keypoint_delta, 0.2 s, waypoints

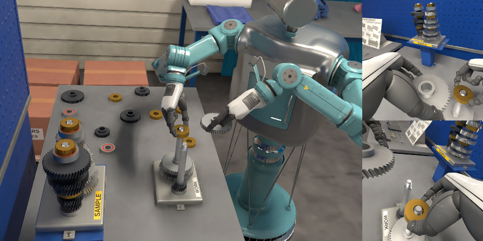R 62 678 942, 35 91 -23, -54 0 -84, 29, tips 15 17 124, 15 76 125, 6 45 63. L 160 597 883, -49 81 32, 54 0 84, 54, tips 14 0 125, 14 -94 126, 6 -45 63. Base. Camera 879, 5 57 82, 100 -10 0

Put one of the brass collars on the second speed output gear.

R500522500492500487508500513t502525494i503476494m500500500 L501498500491501487507501513t504458495i504542496m500500500 B500500500
